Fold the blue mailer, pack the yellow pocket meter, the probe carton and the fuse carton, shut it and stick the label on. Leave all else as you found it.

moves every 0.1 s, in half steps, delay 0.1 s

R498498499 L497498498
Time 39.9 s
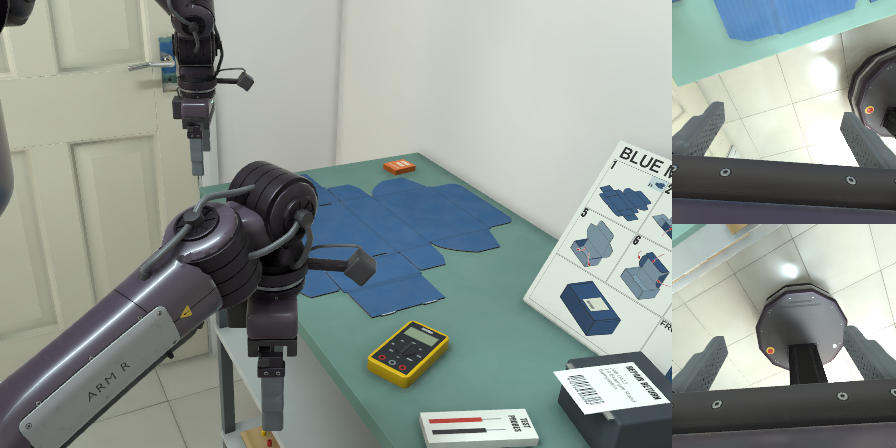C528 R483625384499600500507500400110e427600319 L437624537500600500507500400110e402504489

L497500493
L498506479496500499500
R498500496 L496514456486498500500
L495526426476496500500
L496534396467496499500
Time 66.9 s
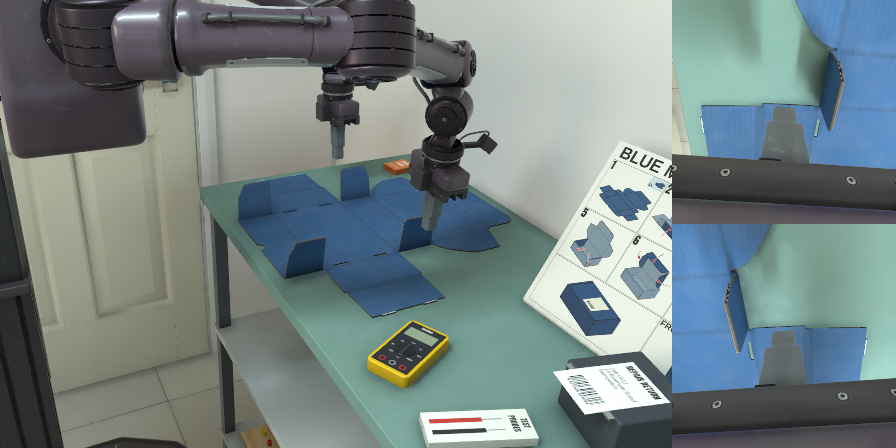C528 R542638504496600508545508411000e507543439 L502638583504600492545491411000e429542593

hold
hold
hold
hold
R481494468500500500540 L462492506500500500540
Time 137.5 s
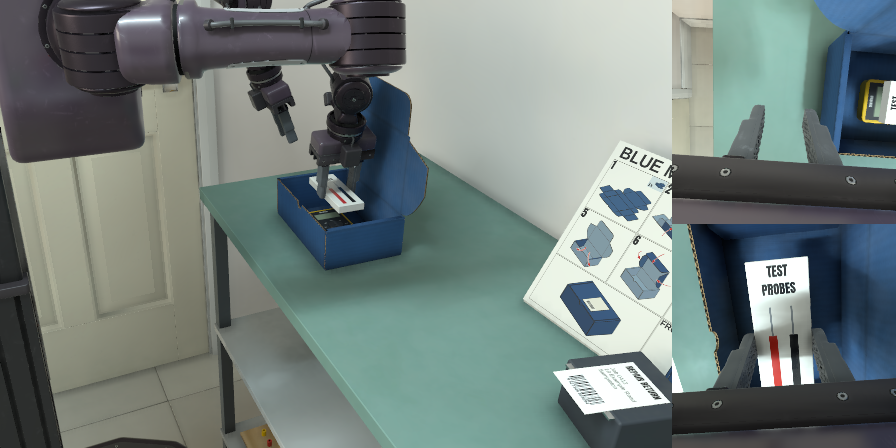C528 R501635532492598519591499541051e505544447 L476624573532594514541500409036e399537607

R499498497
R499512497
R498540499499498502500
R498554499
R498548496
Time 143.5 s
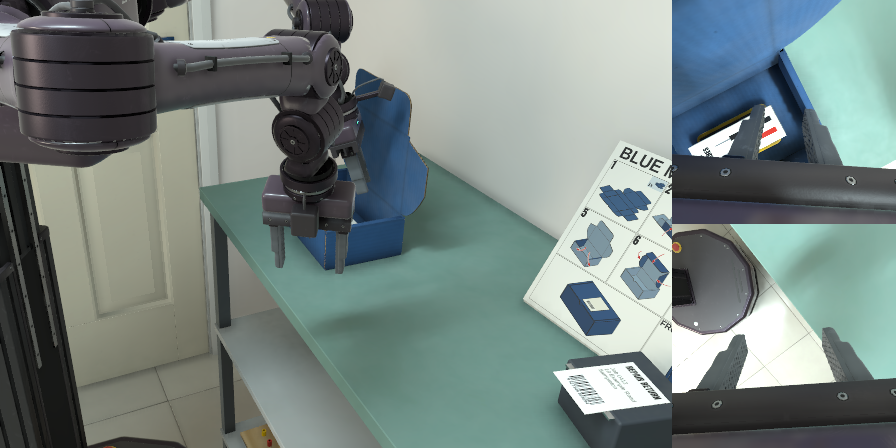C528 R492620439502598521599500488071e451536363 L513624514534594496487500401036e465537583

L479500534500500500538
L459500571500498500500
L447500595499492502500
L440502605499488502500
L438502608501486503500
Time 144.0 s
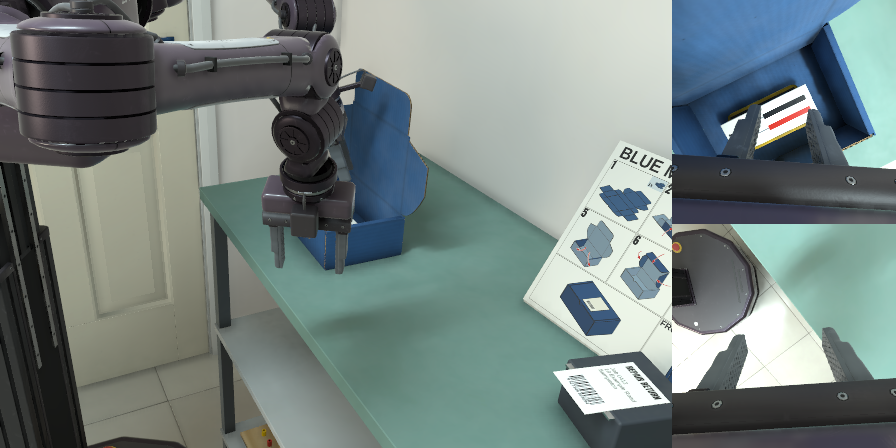C528 R491619439503598521599500488071e451536363 L501624536534594497494499400064e445541598

L438502608501484503500
L442502606499482504500
L439502606499482504500
L438502608499480504500e366542500
L439502606499478504500e379528489
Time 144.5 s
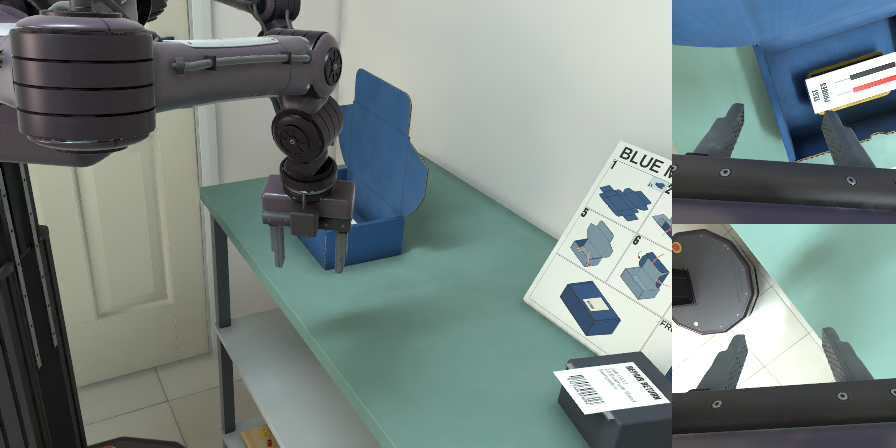C528 R492620439502598521599500488071e451536363 L484625566530595502511498401074e406552606

L440504605499478504500e395490484
L444502610501476506500e416470481
L475500611501476506500e461472490
L513500608499478504500e512472503
L555500593499478504500e561484517
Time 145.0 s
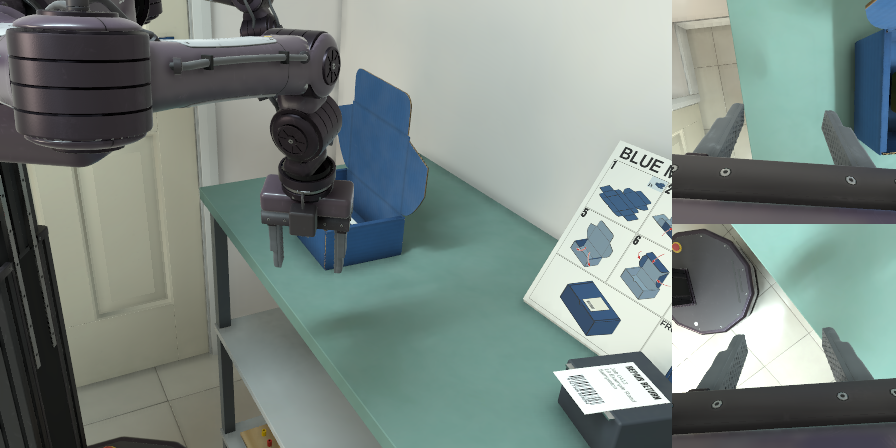C528 R491619439503598521599500488071e451537363 L479626597525597507533498406074e388547603

L587500574501478506500e602498524
L606500558502480504500e618502518
L609502543501480503500
L611504525501482503500
L614506510501484503500
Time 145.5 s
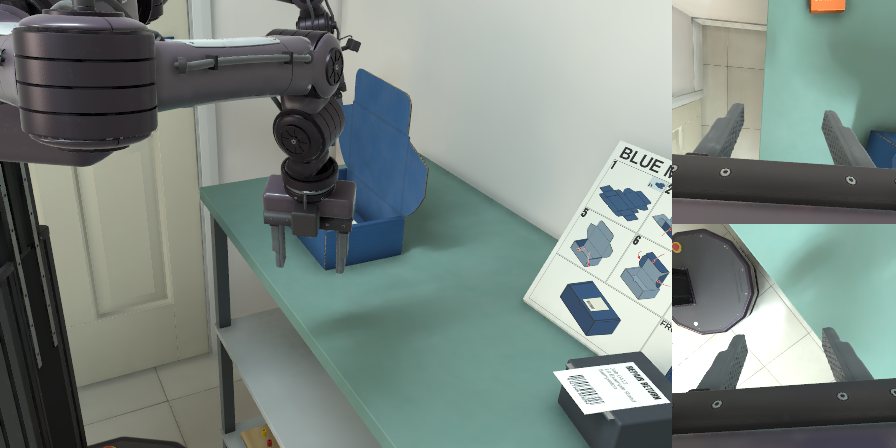C528 R492620439503598520599500488071e451537363 L509628610519598510549499413074e419546606

L615510499502488501500
L607516493502490501500
L582526493
L552530495
L524518497
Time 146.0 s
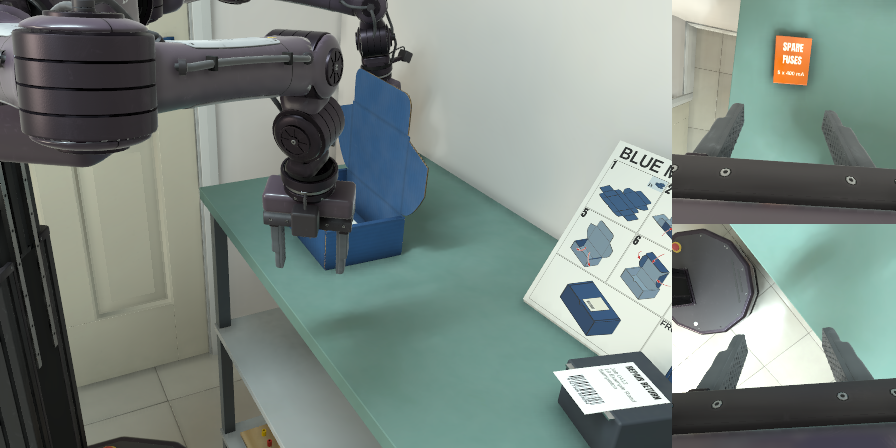C528 R492620439502598520599500488071e451536363 L531635610517598511555500416074e446549598

hold
hold
hold
hold
hold
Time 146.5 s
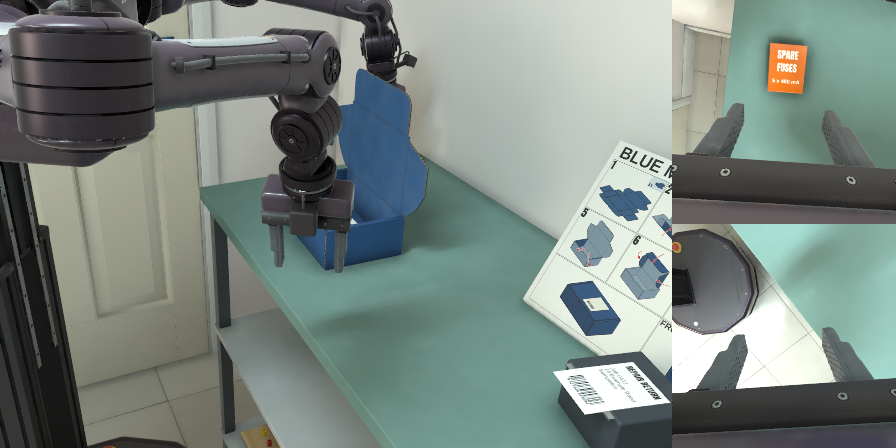C528 R492620439503598520599500488071e451536363 L531634610517598511555500416074e447549597

L498498496
L499496494
L499496494500498500500
hold
hold
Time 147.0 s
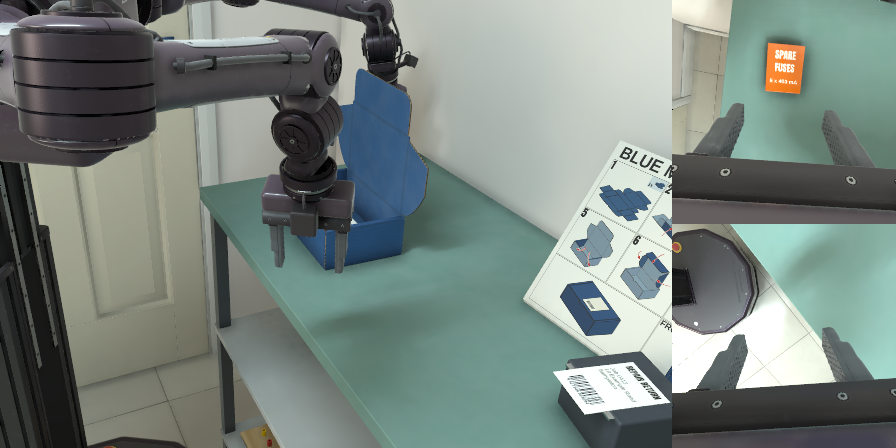C528 R492620439502598520599500488071e451536363 L532634609517598511555500417074e448549597

L500502500
L515522510e527504482
L530544520e547512467
L533556523
L528562519
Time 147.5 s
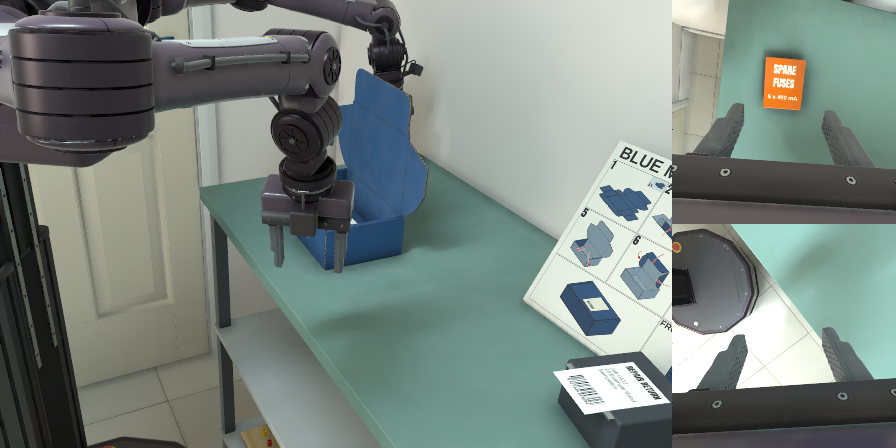C528 R492620439503598520599500488071e451536363 L538645614517598511555500417074e456552592

L516556511
L507546505
L499532502
L496518499
L497508498
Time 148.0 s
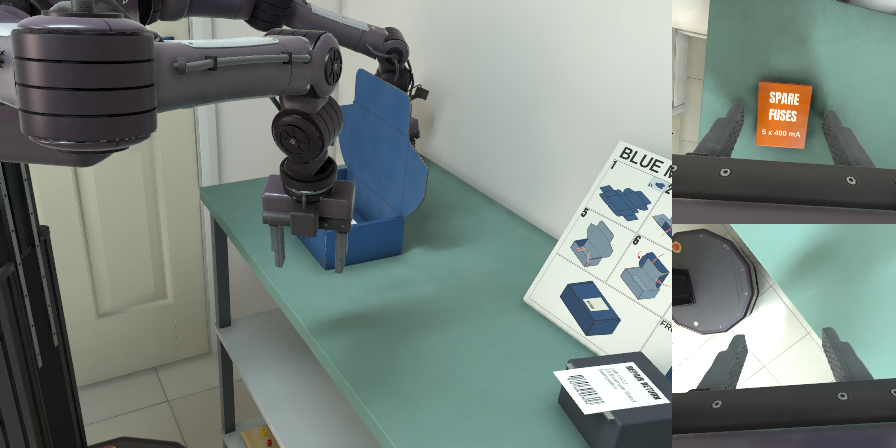C528 R492620439503598520599500488071e451536363 L540655615517598511555500417074e463559585

hold
hold
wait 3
L494496498
L492496497
L494496498
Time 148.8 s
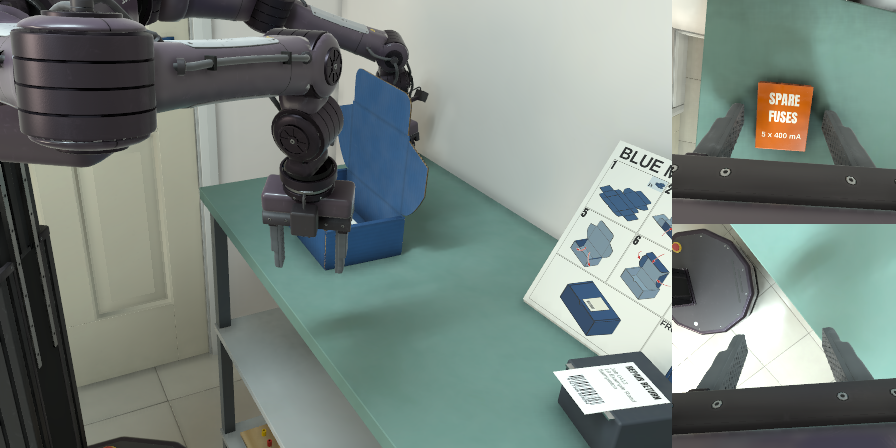C528 R492620439502598520599500488071e451537363 L540656615517598511555500417074e462559586

hold
hold
hold
L497496498501500498460
L497496498501500498460
L495496497500502500460
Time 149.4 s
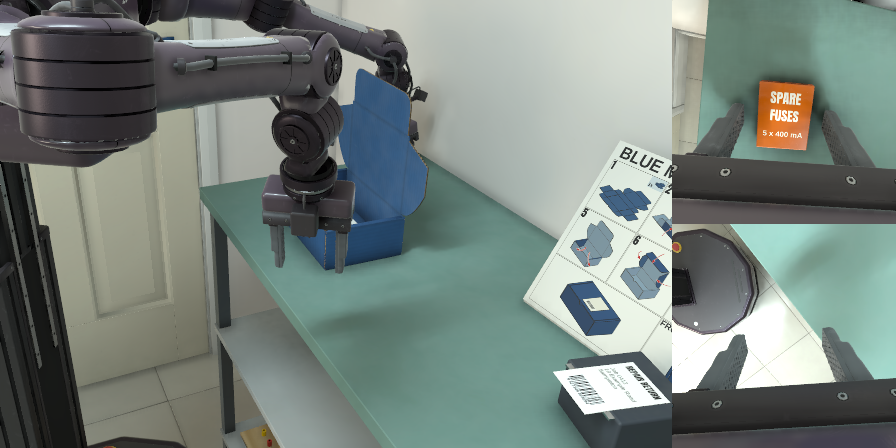C528 R492620439502598520599500488071e451537363 L540656616518598512555500417072e461559586

L495498497500502500460
L497498498500500500460
L497498498500500500490
L498478496500500500490
L497442498500500500490
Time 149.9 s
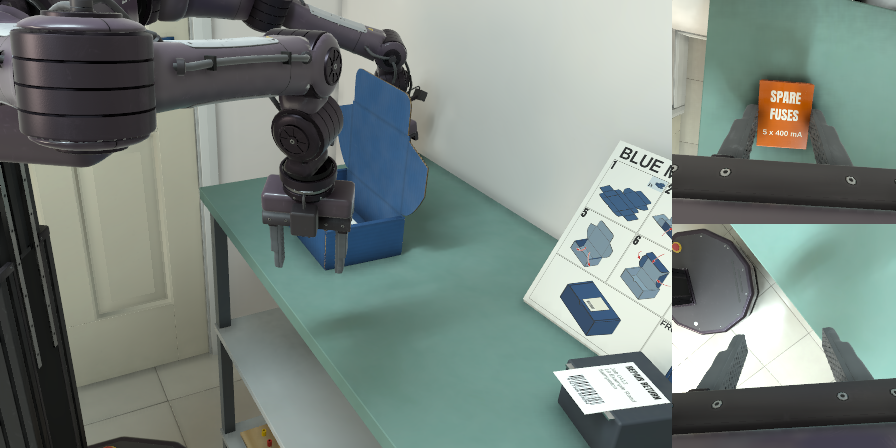C528 R492620439502598520599500488071e451537363 L540655615517598512555500416047e461558587

L494408498
L492390497
L473392494e471454528
L441410491500502500500
L413440489500512500500
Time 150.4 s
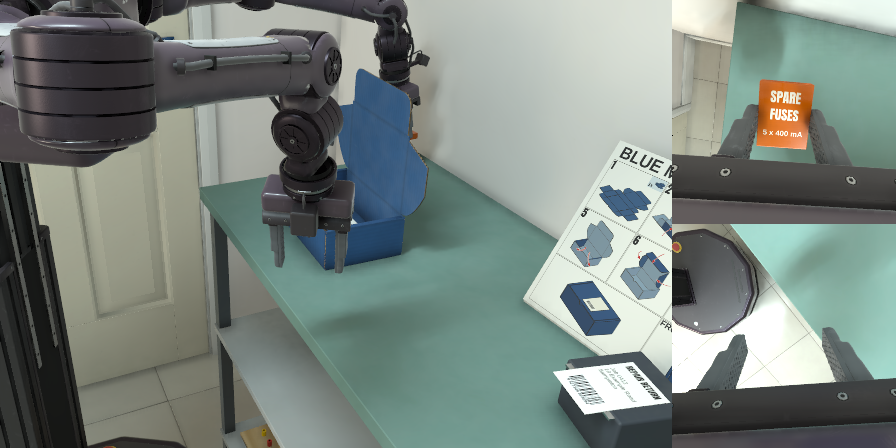C528 R492620439502598520599500488071e451537363 L536630615518598512554500416047e449547597

L393472487499526502500
L382492485499538502500
L380500481499546502500
L383500473499552502500
L385500462499558502500
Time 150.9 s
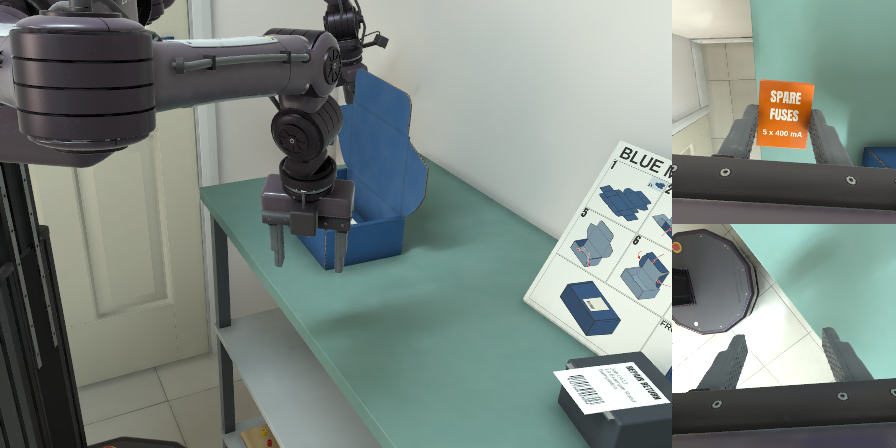C528 R492619439502598520599500488071e451537363 L503624610521598505520500402047e416547606

L393500451499560502500
L400500444500560500500
L408500437500560500500e420482486
L416500428499560502500e437472486
L441500416499560502500
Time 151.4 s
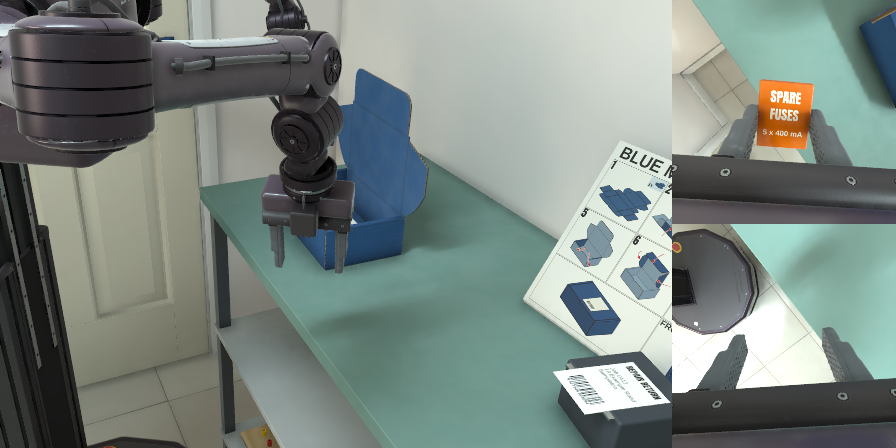C528 R492619439502598520599500488071e451537363 L479624596520598495469501405047e391543603

L479500400497560501500
L511502391499560502500
L538502392500556500500
L549502393500552500500
L550500391500548500500
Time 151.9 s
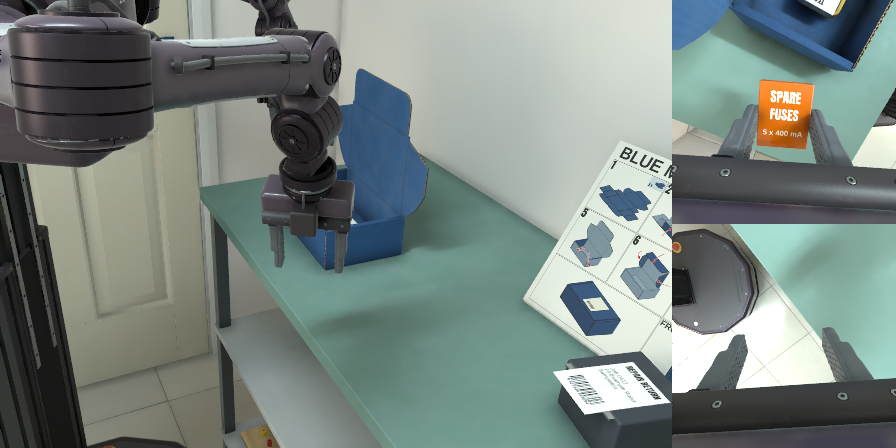C528 R492620439502598520599500488071e451537363 L480625568514598484423500436047e407544606

L549498393500538500500
L549500393500524500500
L549506397498512499500e618514477
L547518406e608512467
L541530429e586512467
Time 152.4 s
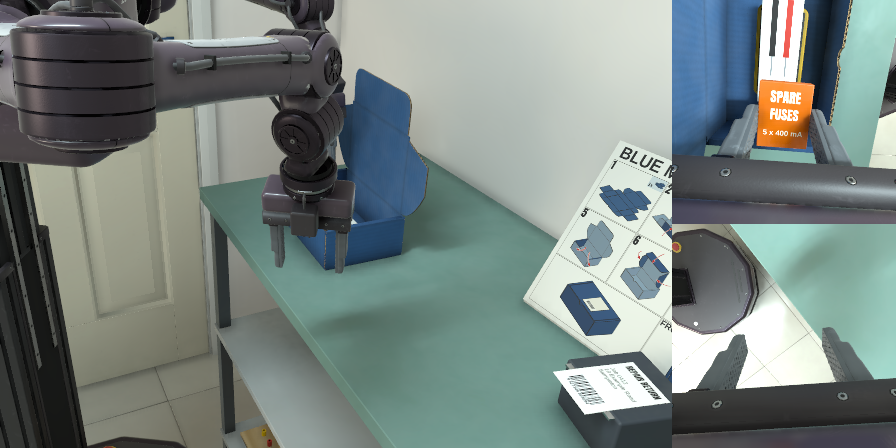C528 R492620439503598520599500488071e451536363 L496627537508598481409500458047e439548601

L526544459
L511538484
L502518497
hold
hold
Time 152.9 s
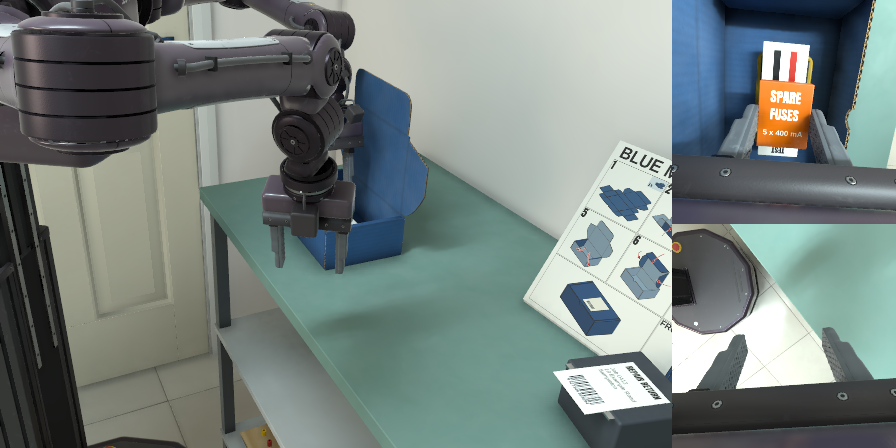C528 R492620439503598520599500488071e451536363 L500635531509598481409500458047e446551598

hold
hold
hold
L500500500
hold
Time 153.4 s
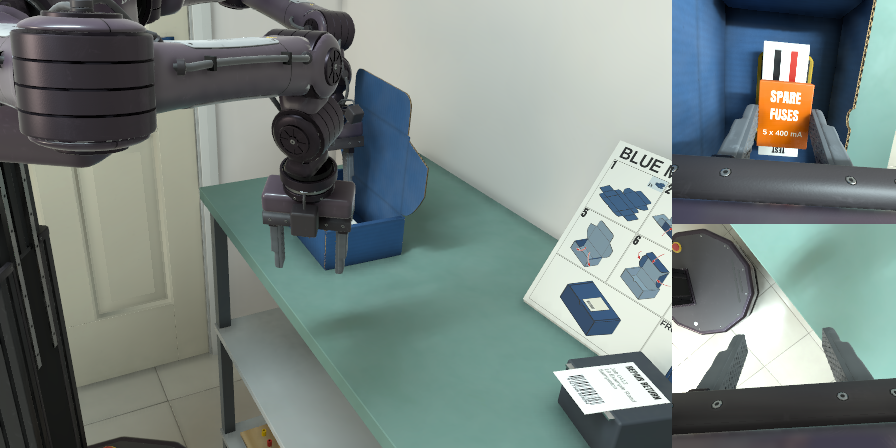C528 R492620439502598520599500488071e451537363 L501635532509598481409500458047e446551598

hold
hold
L497518501
L497538501502502501500
L498538499
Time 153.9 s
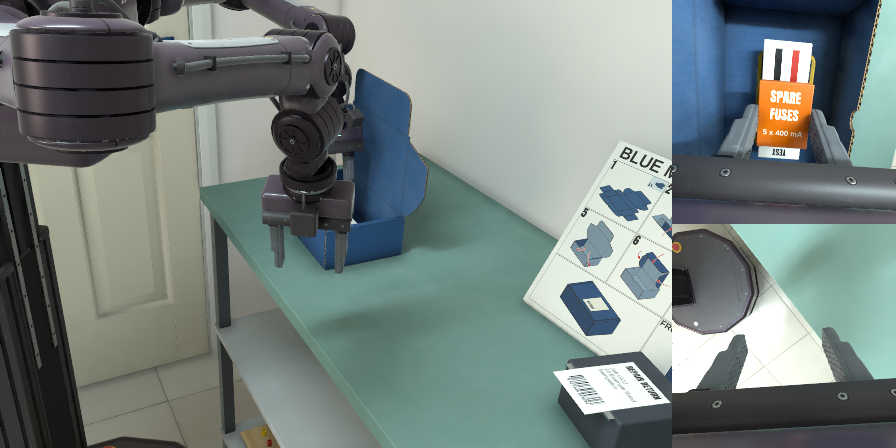C528 R492620439503598520599500488071e451537363 L501641532508598481409500459047e447552598

L498528499
L498518499
L497512498
L498506499
hold
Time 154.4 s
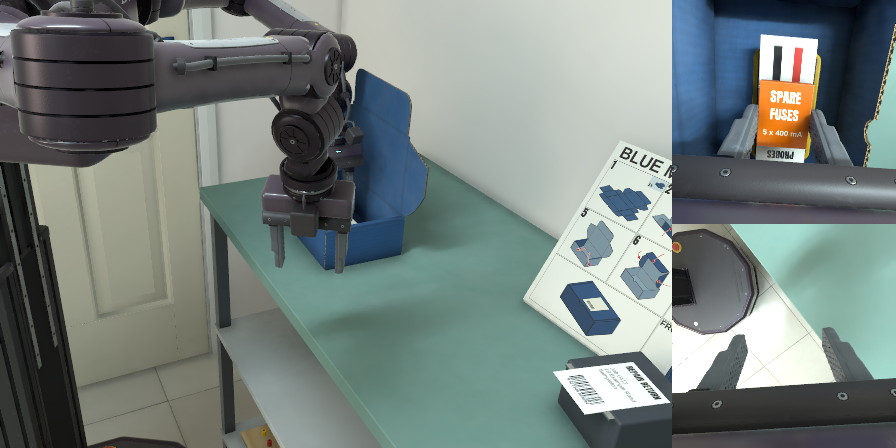C528 R492620439503598520599500488071e451536363 L501645532508598481409500459047e448554597

L497498501
hold
hold
hold
L498498499500500500519
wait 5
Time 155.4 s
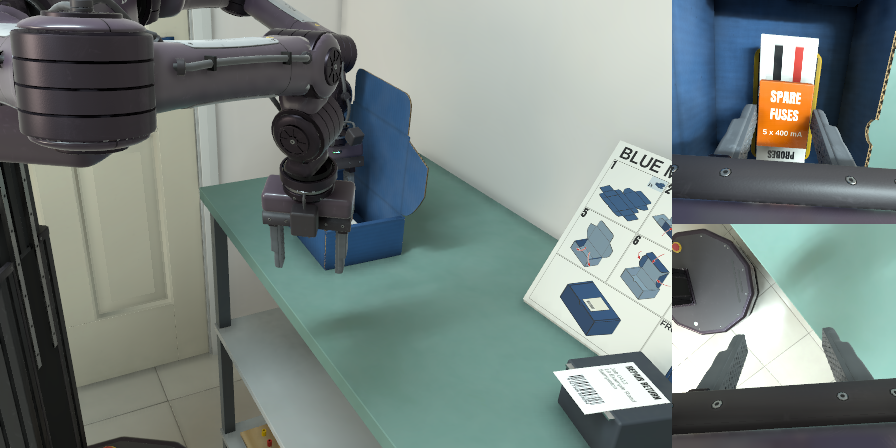C528 R492620439502598520599500488071e451536363 L501645532508598481409500459065e448554597

hold
hold
L497478498
L497440498
L498412489
L498402472
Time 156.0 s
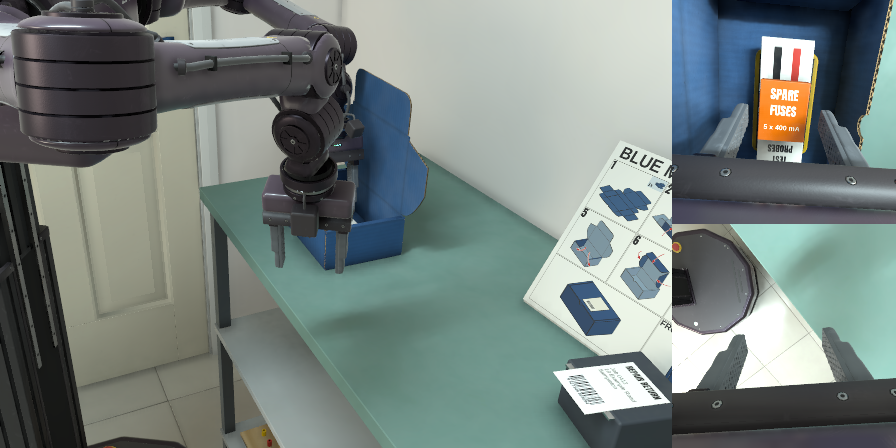C528 R492620439502598520599500488071e451536363 L501634531508598481409500459066e447551598

L498414457e530478484
L499440446500500500500e543478476
L497468454e536484479
L498488479e520494489
L498496496e509500497
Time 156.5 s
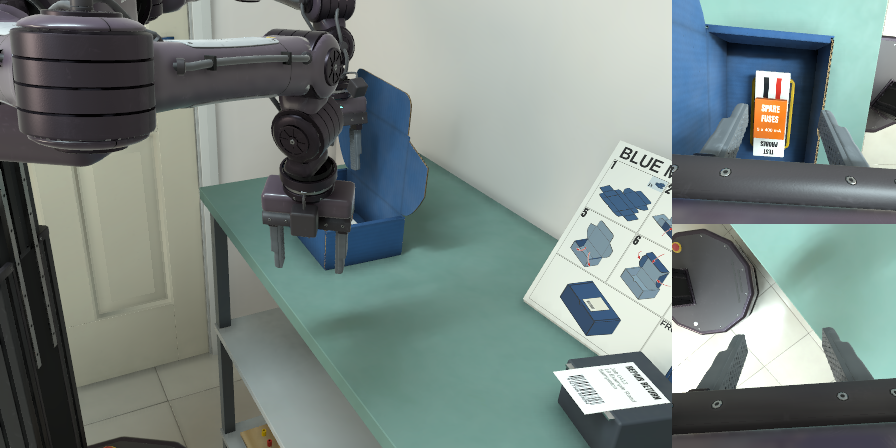C528 R492620438502598521599500488071e451536363 L501620520509598481409500459066e453546594

Le506500499
hold
hold
B499500503
B497500513
